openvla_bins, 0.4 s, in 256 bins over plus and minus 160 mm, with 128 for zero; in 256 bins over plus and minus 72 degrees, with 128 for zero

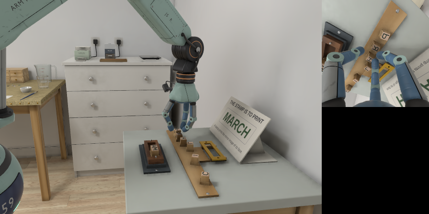R 70 65 812, -4 96 28, 98 -2 19, 23, tips 0 -36 147, 10 6 147, -10 6 146. Base. Camera 351, 2 -96 -28

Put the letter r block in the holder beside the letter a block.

132 128 135 128 128 128 42 128 128 128 128 128 128 128 128 128 128 128 128
